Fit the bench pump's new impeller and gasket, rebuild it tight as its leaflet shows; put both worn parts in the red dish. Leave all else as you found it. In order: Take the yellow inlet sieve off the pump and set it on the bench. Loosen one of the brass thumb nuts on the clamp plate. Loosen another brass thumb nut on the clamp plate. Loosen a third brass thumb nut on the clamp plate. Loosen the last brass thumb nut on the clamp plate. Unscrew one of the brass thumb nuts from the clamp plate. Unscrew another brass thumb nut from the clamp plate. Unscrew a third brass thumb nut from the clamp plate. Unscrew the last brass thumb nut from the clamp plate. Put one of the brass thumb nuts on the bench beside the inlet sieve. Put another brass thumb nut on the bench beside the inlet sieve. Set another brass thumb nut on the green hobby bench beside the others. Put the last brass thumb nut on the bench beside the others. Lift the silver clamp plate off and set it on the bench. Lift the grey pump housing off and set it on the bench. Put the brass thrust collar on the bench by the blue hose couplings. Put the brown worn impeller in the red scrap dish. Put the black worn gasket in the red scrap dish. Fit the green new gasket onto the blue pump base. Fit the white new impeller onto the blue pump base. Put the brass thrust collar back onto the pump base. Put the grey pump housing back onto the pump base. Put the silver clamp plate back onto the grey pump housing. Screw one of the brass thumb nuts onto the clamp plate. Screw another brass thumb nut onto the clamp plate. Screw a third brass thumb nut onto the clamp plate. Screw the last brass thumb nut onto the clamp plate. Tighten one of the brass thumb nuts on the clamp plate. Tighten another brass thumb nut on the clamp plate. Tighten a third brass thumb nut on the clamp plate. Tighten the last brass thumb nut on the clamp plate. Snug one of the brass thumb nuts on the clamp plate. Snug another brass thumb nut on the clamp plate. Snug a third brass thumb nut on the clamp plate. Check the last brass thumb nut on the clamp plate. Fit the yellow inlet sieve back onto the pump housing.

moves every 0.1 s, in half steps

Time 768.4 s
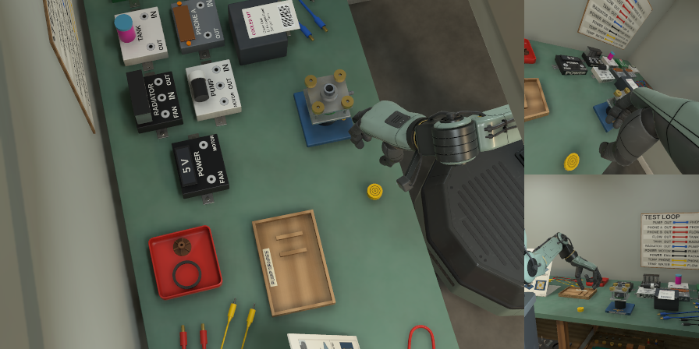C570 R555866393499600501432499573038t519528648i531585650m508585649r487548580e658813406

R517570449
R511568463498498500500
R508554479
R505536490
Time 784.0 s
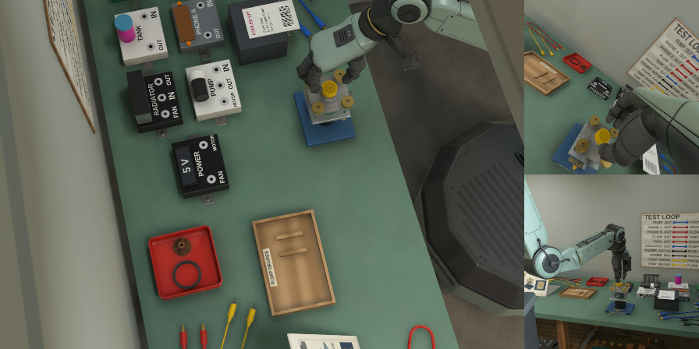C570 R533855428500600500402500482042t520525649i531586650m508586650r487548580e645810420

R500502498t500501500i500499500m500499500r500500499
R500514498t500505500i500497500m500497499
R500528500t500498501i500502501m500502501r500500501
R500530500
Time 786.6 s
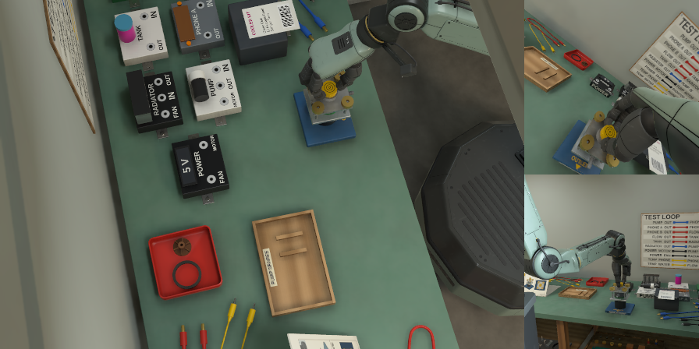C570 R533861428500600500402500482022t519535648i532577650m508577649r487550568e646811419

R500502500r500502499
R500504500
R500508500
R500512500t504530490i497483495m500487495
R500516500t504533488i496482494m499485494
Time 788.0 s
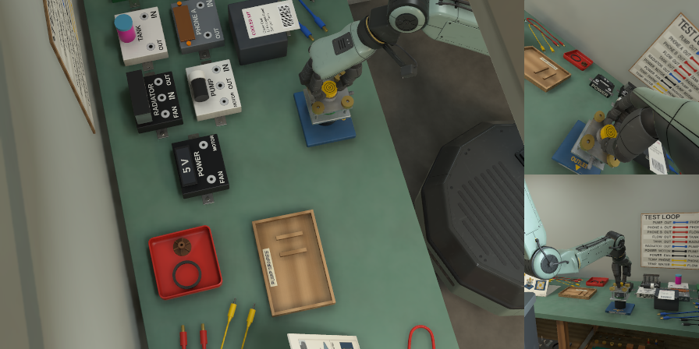C570 R533862428499600500402499482021t519535648i532576650m507575649r487552568e646811419

R500504498
R502500498
R500500498
R500500498
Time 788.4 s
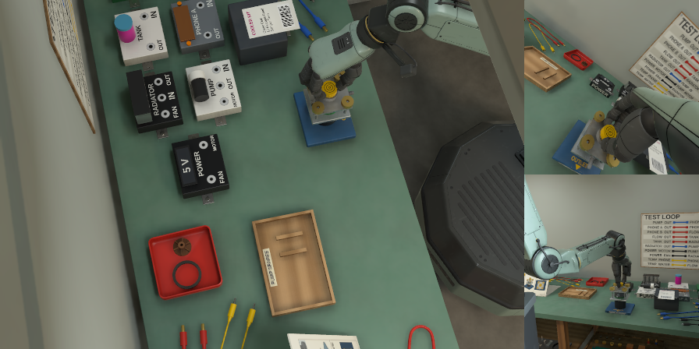C570 R533861428500600500402500482021t519535648i532576650m507576649r487552568e646811419

hold
hold
R500498500
R500496500
Rt504534487i496482493m500485493r500500499
Rt503527491i497486495m500489495
Rt503526491
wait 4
R502494498
hold
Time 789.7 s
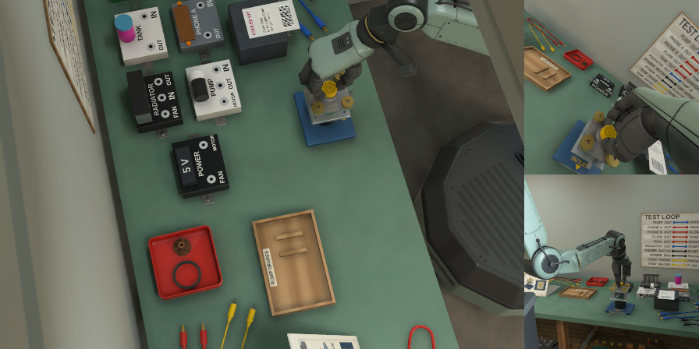C570 R533861428500600500402500482022t519535648i532576650m508576649r487552567e646811419

Rt504528491i497485495m500487495
Rt504532489i497483494m500486494
Rt505535487i496482494m499484493
Rt505536485i496481493m499483492
R500496498
R500498500t505533488i497482494m500485494
Rt505536486i497480493m500483493
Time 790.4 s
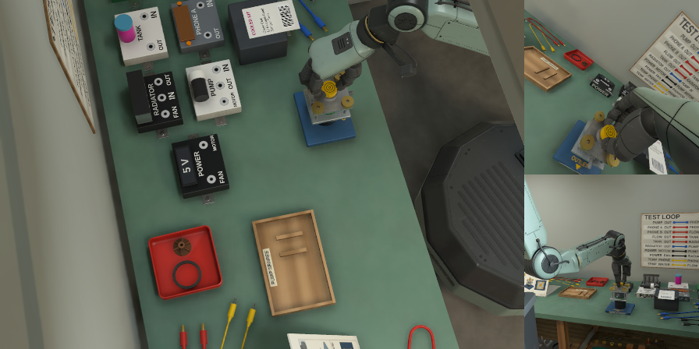C570 R533861428500600500402500482021t519536648i531576650m507576649r487552567e646811419

hold
Rt505534487i497482494m500485493
Rt504527491i497486495m500488495
Rt503520494i498490497m500492497
Rt501507498i499496499m500497499
Rt499500500i501500500m501500500
Rt500499500i500501500m500501500
hold
Ri499501500m500501500
Rt500498500i500503500m500502500
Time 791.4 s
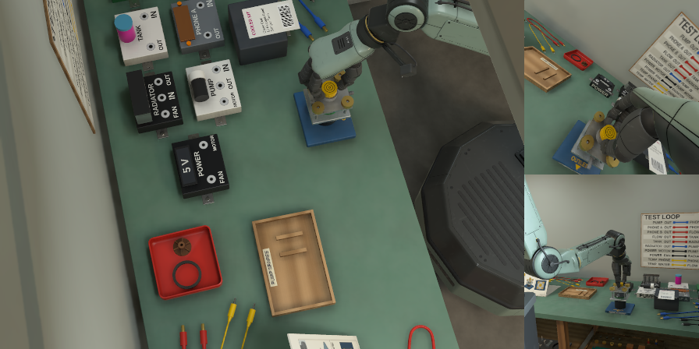C570 R533861428500600500402500482027t519533649i532579651m507578650r487552567e646811419

Rt500494499i499507499m500507499r500498504
Rt501490499i499510499m501512499r500497507
Rt501490500i499510500m501512500r500497509
Rt500490500i500510500m501511501r500498507
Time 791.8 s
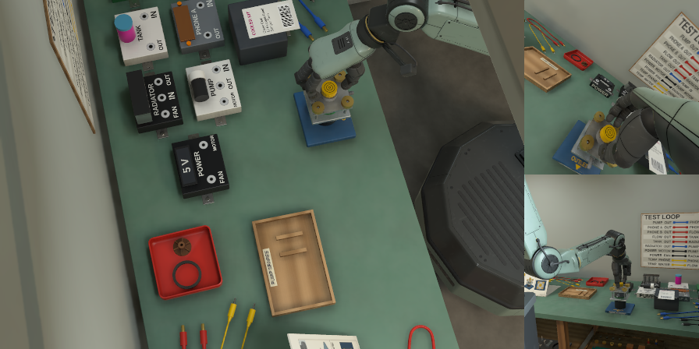C570 R533861428500600500402500482048t520523648i531590650m508591649r487549575e646811419

Rt500493501i500507500m500508501r500500505
Rt500495500m500504500r500500503
Rm500501500r500500502
hold
Rr500500501
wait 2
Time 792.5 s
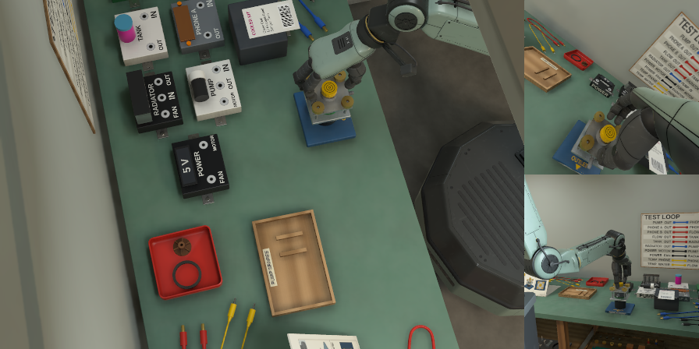C570 R533861428500600500402500482060t519517648i531595650m508596650r487548580e646811419

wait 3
R500496500
R500490500
R500482500
R500476500
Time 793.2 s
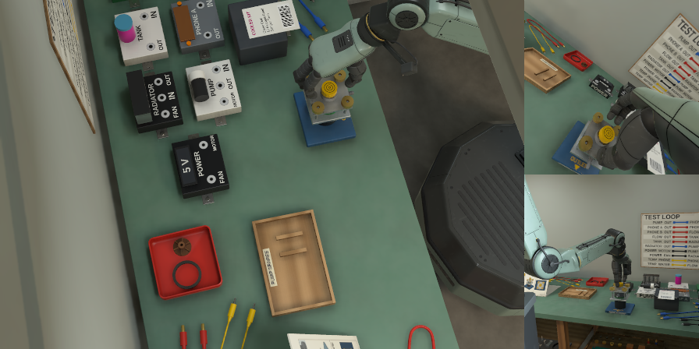C570 R533859428500600500402500482060t519517648i531595650m508596650r487548580e646811419

R500472500
R500470500
R500474500
R500478498
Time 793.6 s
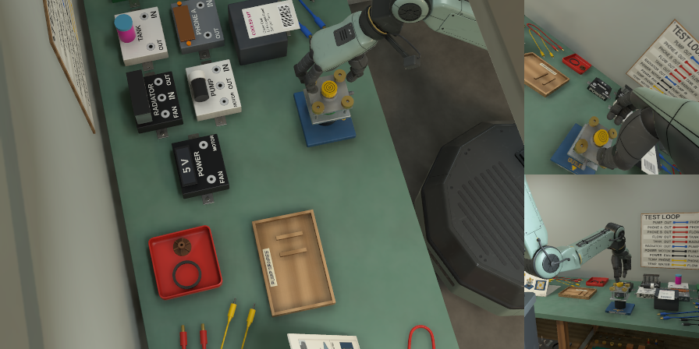C570 R533853428500600500402500482060t519517648i531595650m508596650r487548580e645810420

R500488498
R500496500
hold
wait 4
R500502500
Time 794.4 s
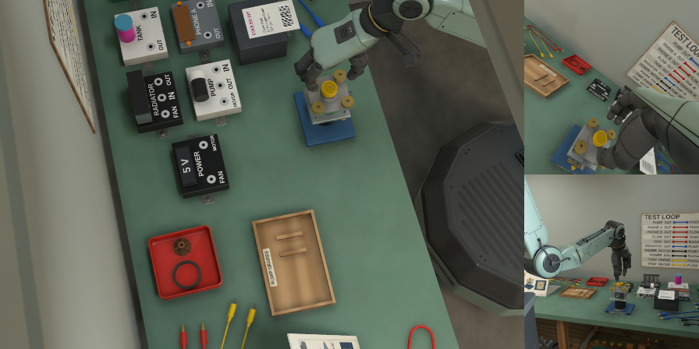C570 R533851428500600500402500482060t519517648i531595650m508596650r487548580e645810420

hold
hold
hold
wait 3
R506484499500504500500t500497500i500504500m500503500
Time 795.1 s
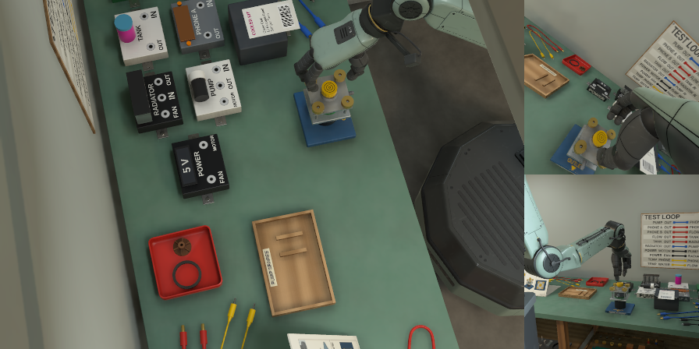C570 R533851428500600500402500482060t519517648i531595650m508596650r487548580e645810420

R514466497500506500500t500493500i500507500m500507500
R526454496500506500500t500490500i500510500m500510500
R541448496500508500500t500489500i500511500m500511500
R555444495500510498500t500489500i500511500m500511500
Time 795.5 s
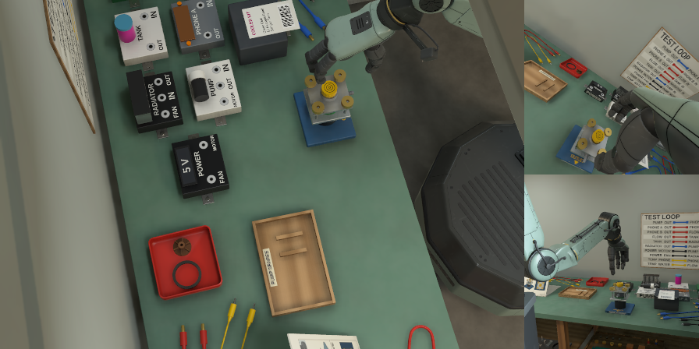C570 R541840427499600500401499488083t519506648i531607650m508607650r487548580e649812418

R563446494500510498500t500488500i500511500m500511500
R561460492498510498500t500488500i500511500m500511500
R555476493498508498500t500489500i499507501m500511500
R541496496500506498500t500491499i499508499m500509500
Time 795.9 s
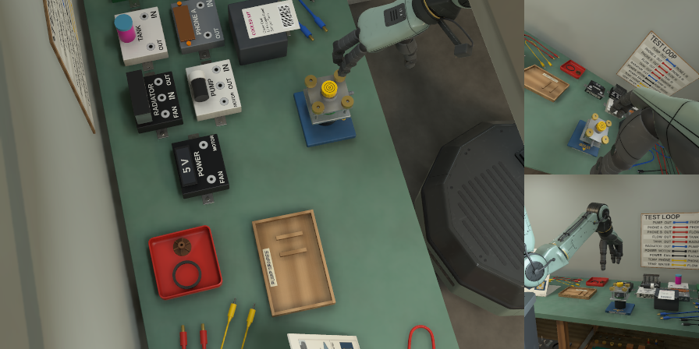C570 R553832426499600500400499495112t519491648i531621650m508622650r487548580e658814416

R524508498500504498500i500505499m500506500
R510508499i500503499
hold
R500502500
